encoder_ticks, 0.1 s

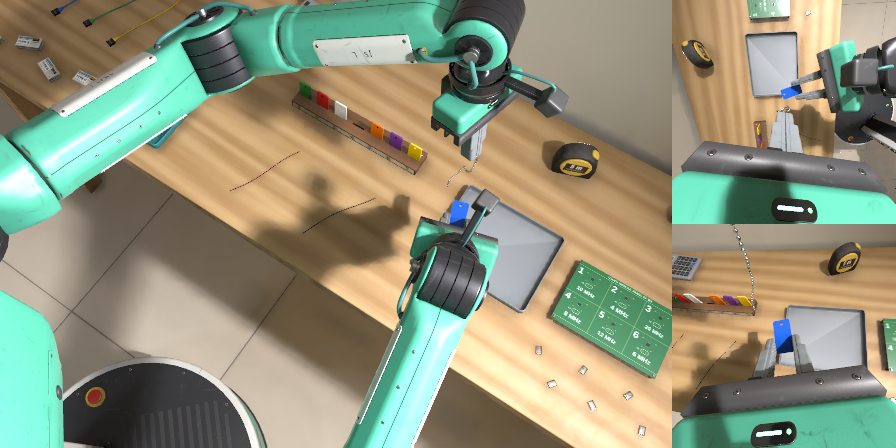R joints 58 -9 -49 68 -136 67 -7, 705 229 137, 35 61 -71, 87 -49 0, 24. L joints 81 36 -54 75 -102 107 -25, 715 281 273, 9 -16 -98, -86 -52 1, 0. Torso joints 601. Camera 457 -87 975, 7 39 -92, 98 -20 0
2707,1946,1495,2817,502,2815,1966,24,2965,2463,1435,2904,893,3267,1768,0,601

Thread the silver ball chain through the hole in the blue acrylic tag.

2707,1946,1495,2817,502,2815,1966,0,2965,2463,1435,2905,893,3267,1768,2,601
